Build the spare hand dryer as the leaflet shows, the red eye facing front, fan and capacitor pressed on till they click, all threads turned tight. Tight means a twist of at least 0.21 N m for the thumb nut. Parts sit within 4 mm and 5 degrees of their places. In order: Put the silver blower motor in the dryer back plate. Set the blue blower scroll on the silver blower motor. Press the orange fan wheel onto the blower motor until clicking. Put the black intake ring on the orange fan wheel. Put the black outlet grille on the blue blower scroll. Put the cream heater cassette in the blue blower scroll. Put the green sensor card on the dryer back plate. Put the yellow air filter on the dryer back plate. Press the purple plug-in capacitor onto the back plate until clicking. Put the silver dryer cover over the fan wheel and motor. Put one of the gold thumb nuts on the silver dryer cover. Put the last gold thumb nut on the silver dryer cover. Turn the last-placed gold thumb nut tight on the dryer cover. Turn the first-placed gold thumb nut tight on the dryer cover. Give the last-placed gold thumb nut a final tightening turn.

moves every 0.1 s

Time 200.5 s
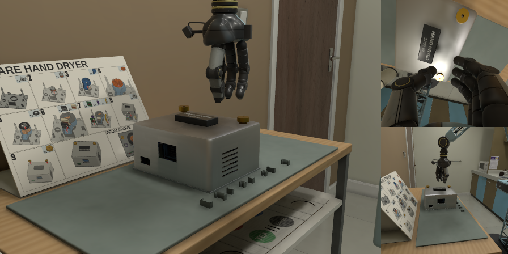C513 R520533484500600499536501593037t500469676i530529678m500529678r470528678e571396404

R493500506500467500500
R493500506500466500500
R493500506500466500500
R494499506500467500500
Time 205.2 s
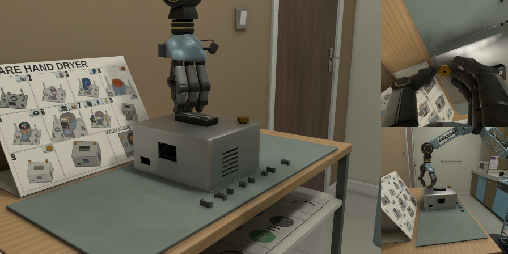C513 R496543504500600500544500410037t500469676i530529678m500529678r470528678e584423449

R500502500
hold
hold
hold
Rt500504500i500497500m500496500r500497500
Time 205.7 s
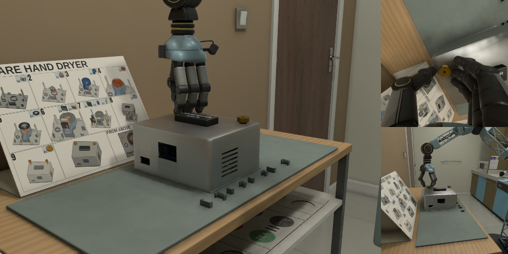C513 R496544504500600500544500410037t500469676i530529678m500529678r470528678e584423449

R500500499500502500500t500505500i500495500m500495500r500495500
R501500499500505500500t500505500m500495500
R500500500500511500500t500505500i500495500m500495500r500495500
R500500500500525500500t500502500i500499500m500499500r500499500
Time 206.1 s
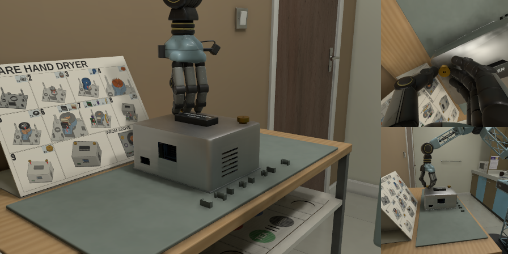C513 R496544504500600500531500405026t500474676i530523678m500523678r470523678e584422449

R500500500500539500500t500505498i500497499m500497499r500498499
R500500500500546500500t500511496i500495498m500493498r500495498
R500500500500548500500t500518493i500491497m500490496r500491497
R500500499500548500500m500489497
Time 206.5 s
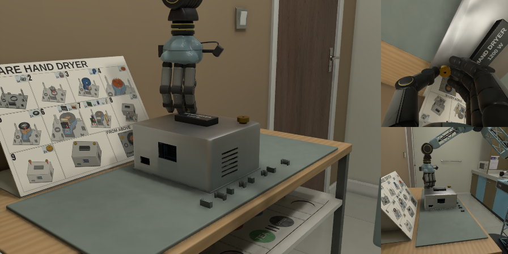C513 R496544505500600500465500406022t500478675i530517676m500523678r470516676e578419444

R500500499500548500500t500517494i500494499m500488496r500495499
R499499498500547500500m500487496r500497500
R499499498500547500500m500486496
R499500498500547500500t500515495
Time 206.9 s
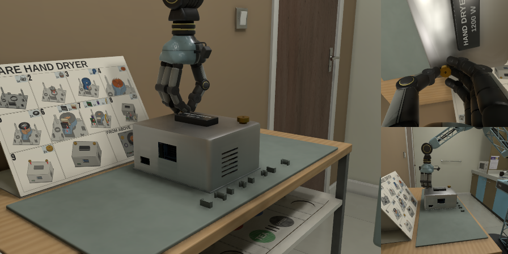C513 R497544505500600500417500445022t500479675i530513675m500524678r470513675e572417438

R498500498500548500500t500513495i500501500m500487496
R498499499500548500500t500509497i500502501m500490498r500502501
R498499499500547500500t500507498i500504501m500491498r500504501
R498500499500547500500t500505498i500504501m500492498r500504501
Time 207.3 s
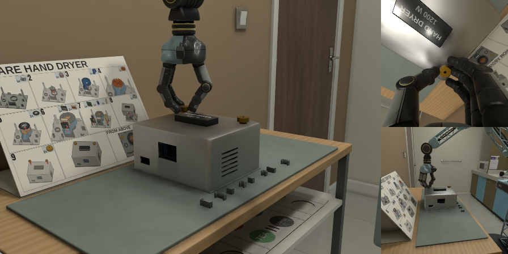C513 R497544504500600499401500512023t500478675i530514676m500524679r470514676e566415433

R498500499500548500500t500505498i500504501m500493498r500504501
R498500499500548500500t500505498m500492498
R498500499500547500500t500507498i500500501r500501501
R499500500500547500500t500512496i500498500m500490497r500498500
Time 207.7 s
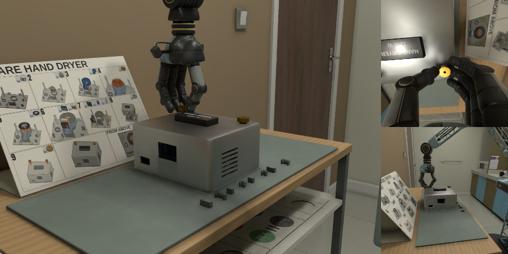C513 R496544504500600499440500580023t500477676i530518677m500523679r470518677e559415428

R499500500500547500500i500497499r500497499
R499500500500548500500
R499500500500548500500t500510497i500499500m500491498r500499500
R499500500500547500500t500507498i500501501m500492498r500501501
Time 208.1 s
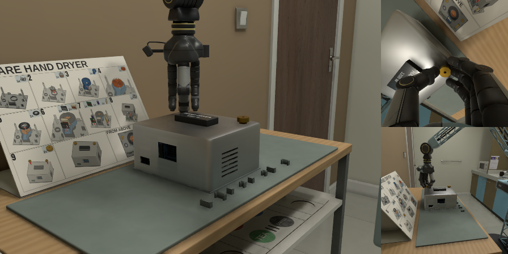C513 R496545504500600499498501600023t500477676i530515676m500523679r470515676e553415423

R499500500500547500500t500506498i500502501m500493498r500502501
R499500501500548500500t500504499i500503501m500494498r500503501
R500500501500548500500t500503499
R500500500500547500500t500502500i500503501m500495499r500503501
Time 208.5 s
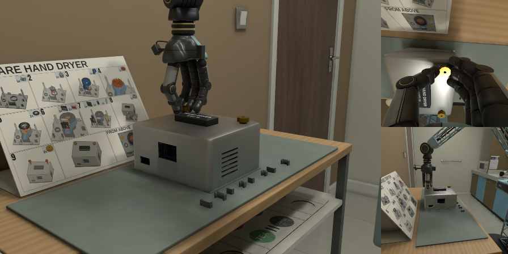C513 R496544504499600500570501571024t500477676i530518677m500523679r470518677e546416418

R500501500500547500500t500501499
R500501500500547500500
R500501500500548500500t500502499
R499500500499548500500t500504499m500494498
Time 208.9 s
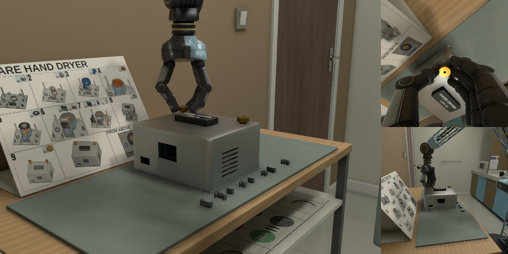C513 R496545504499600500600501508024t500476676i530520678m500523679r470519678e540418413

R499500500499547500500t500507498i500498499m500493497r500498499
R500501500500547500500t500509498i500497499m500491497r500497499
R500500499500537500500t500508498
R500500499500518500500t500507498
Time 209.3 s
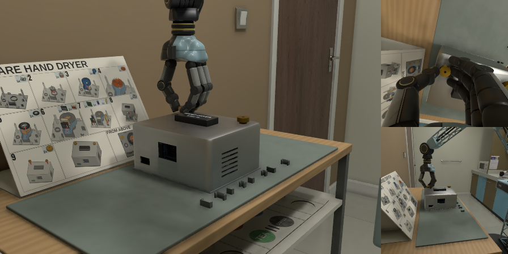C513 R496545504499600500589501454023t500477676i530518677m500523679r470517677e533421409

Rt500505498i500501500m500493498r500501500
R500500499500500499500t500503499
Rt500502499i500502500m500494498r500502500
hold
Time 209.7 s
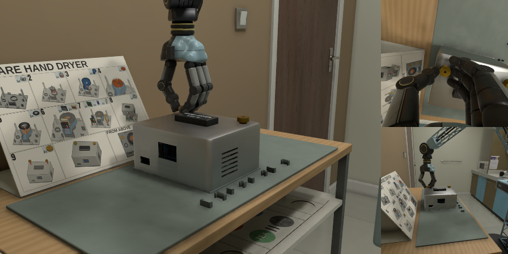C513 R496545504500600500587500450024t500477676i530519677m500523679r470518677e532421409

R500500500500497500500t500501499m500497499
R500500500500494500500t500501500i500499500m500500501r500499500
R500499500500483500500t500500501i500499500m500501500r500499500
R500498499500467500500t500499500i500501500r500501500
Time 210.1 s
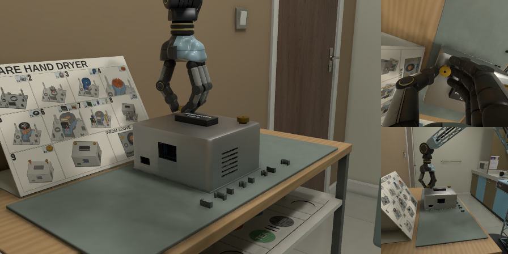C513 R496545504500600500594500467026t500476676i530518677m500525679r470518677e534421409

R501497500500456500500t500499500m500501500
R501496501500453500500t500498500i500502500m500501500r500502500
R500497501500452500500t500495499i500505500m500505499r500505500
R500498500500452500500t500493499i500508500m500507499r500508500
